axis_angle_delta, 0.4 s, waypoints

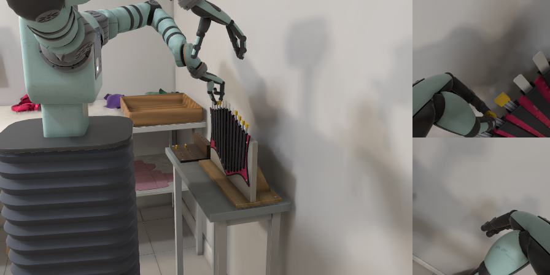R 359 -335 483, 0 0 -100, 100 0 0, 81, tips 13 -10 103, 18 89 104, 3 90 105. L 457 224 255, 10 -5 -99, -98 -20 -9, 0, tips 12 -31 104, 14 -45 105, 5 -37 55. Base. Camera 201 -1249 581, 14 95 -29, 99 -15 0

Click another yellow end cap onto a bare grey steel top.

right position: 0.0 0.0 0.0; rotation: -0.54 0.84 -0.10 0.1; thumb: 0.0 0.0 0.0
left position: 0.0 0.1 -0.1; gripper: 0.2; thumb: 0.0 0.3 0.0; index: 0.0 -0.3 0.0; middle: 0.0 0.0 0.0
base: 0.0 0.0 0.0
